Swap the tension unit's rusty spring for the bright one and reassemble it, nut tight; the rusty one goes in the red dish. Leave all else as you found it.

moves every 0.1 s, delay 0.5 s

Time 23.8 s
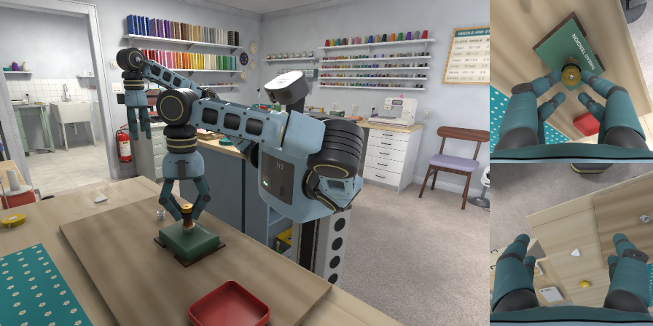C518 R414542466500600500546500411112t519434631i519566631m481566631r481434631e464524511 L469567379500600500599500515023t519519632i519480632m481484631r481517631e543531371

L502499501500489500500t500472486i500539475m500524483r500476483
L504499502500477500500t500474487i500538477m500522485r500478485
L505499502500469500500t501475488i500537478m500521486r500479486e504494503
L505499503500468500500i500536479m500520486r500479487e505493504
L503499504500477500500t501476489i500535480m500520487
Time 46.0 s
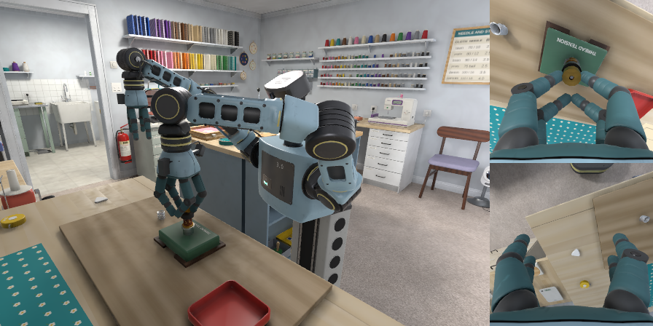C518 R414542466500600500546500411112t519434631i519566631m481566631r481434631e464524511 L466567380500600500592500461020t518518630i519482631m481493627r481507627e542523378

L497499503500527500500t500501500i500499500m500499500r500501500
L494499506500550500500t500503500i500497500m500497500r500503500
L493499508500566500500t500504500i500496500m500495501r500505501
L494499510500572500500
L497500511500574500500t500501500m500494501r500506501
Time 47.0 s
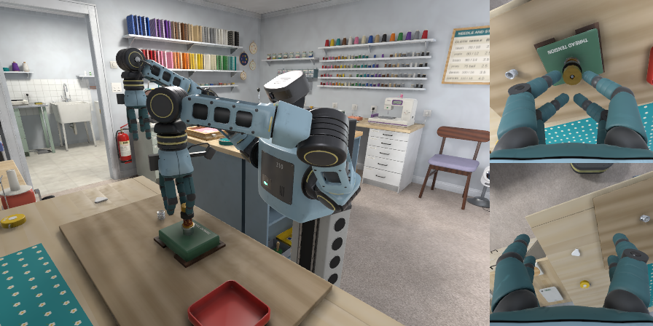C518 R414542466500600500546500411112t519434631i519566631m481566631r481434631e464524511 L463566383500600500524500403029t519523631i519478631m481488628r481512628e538527376

L511500507500574500500r500502501
L512499505501574500500m500498500
L513499502501574500500m500499500
L513500500500574500500
L512500497500574500500e505510490
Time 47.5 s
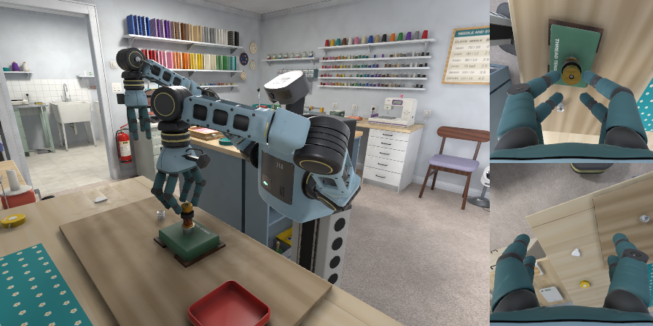C518 R414542466500600500546500411112t519434631i519566631m481566631r481434631e464524511 L465567388500600500423500436029t519522631i519477631m481479631r481522630e537531373

L511499495500573500500
L510499493500574500500e505507493
L508499492500574500500e505504495
L505500490500574500500e503503497
L503500490500574500500e502501499
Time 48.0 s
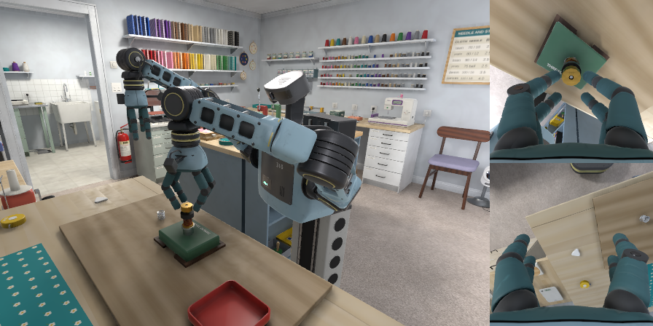C518 R414542466500600500546500411112t519434631i519566631m481566631r481434631e464524511 L469567388500600500409500541030t519523631i519477631m481477631r481523631e539536368

L500500489500574500500e499503499
L498499490500574500500e498501500
L496499491500574500500e495500501
L494500492500574500500e492502502
L491500494500574500500e489505502
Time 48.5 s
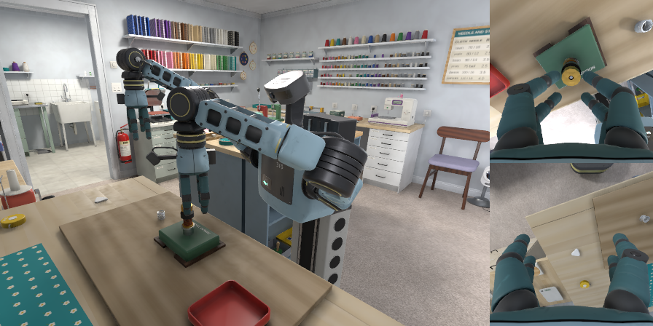C518 R414542466500600500546500411112t519434631i519566631m481566631r481434631e464524511 L472567384500600500497500600030t519523631i519477631m481477631r481523631e542538366

L491500496500570500500e487507502
L493499498500549501500
L497499500499526501500
hold
hold
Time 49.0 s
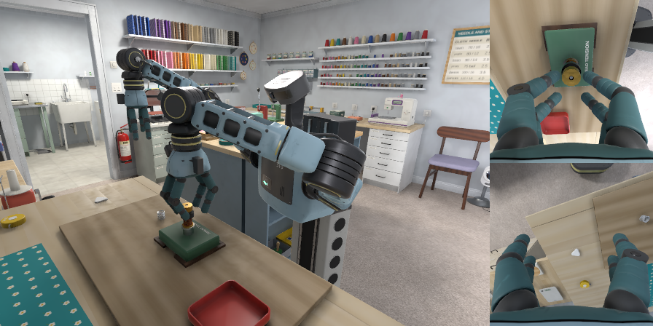C518 R414542466500600500546500411112t519434631i519566631m481566631r481434631e464524511 L470567380500600500588500547030t519523631i519477631m481477631r481523631e540539366

L501500501500500500500
Lt500495500i500506500m500505500r500495500
hold
Lt500495500r500495500
Lt500499499i500502499r500498499
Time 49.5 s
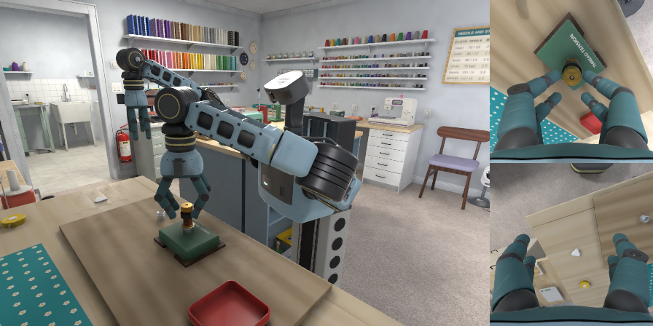C518 R414542466500600500546500411112t519434631i519566631m481566631r481434631e464524511 L468566380500600500600500504030t519523631i519477631m481477631r481523631e538540366

Lt500496498i500507497m500505498r500494497
Lt500493497i500512495m500510496r500490496
L502499501500496500500t500492498i500513495m500510496r500489496
L505499502500475500500t500492498m500508497
L509499503500451500500t500492498
L511499505500434500500i500513496e510493500
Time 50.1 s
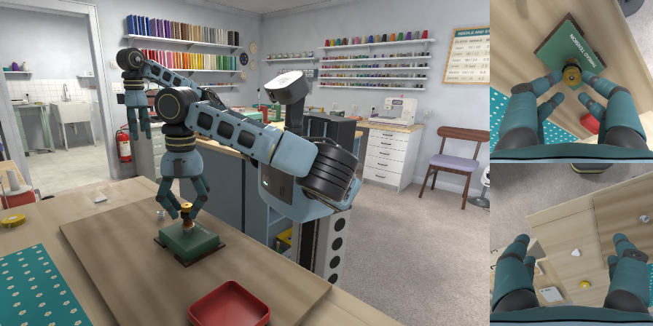C518 R414542466500600500546500411112t519434631i519566631m481566631r481434631e464524511 L468567380500600500600500504022t519520631i519481631m481483631r481517630e538540366

L511499508500428500500r500499500e510490501
L509499510500426500500e508490503
L507499511500426500500e506490504
L504499512500426500500e504489506
L502499513500426500500e502488508
